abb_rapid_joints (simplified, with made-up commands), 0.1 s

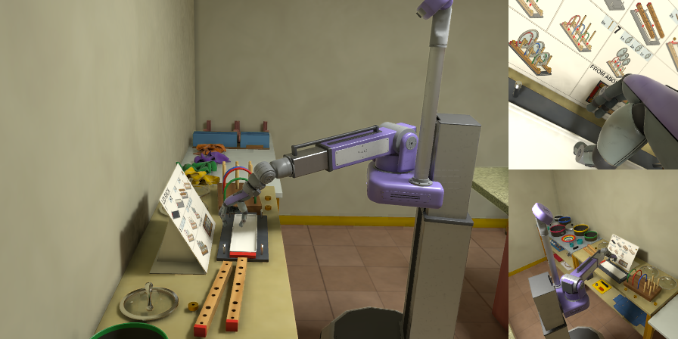R joints -37 82 129 -23 -51 43, 641 397 927, 1 4 -100, 100 8 1, 46, tips 15 17 122, 24 78 123, 6 77 123, -9 32 78, -18 32 70. Torso joints 707. Base. Camera 221 2038 1659, 19 -94 -29, -98 -21 2
MoveAbsJ [-37.3,82.3,128.7,-23.0,-50.9,43.2], v10, fine, tool0;
g_MoveTo 45.6;
Set_thumb [15.2,16.8,121.8];
Set_index [23.5,77.5,122.8];
Set_middle [6.4,77.4,123.2];
Set_ring [-8.9,31.5,78.5];
Set_little [-18.4,31.8,70.4];
Set_torso [707.0];
Set_base [0.0,0.0,0.0];

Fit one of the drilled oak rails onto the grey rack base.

MoveAbsJ [-37.4,82.3,129.6,-23.1,-51.0,43.3], v300, fine, tool0;
g_MoveTo 46.3;
Set_thumb [15.2,16.7,121.8];
Set_index [23.5,78.1,122.8];
Set_middle [6.3,77.6,123.3];
Set_ring [-9.0,31.6,77.4];
Set_little [-18.0,32.1,71.0];
Set_base [9.6,27.6,3.0];
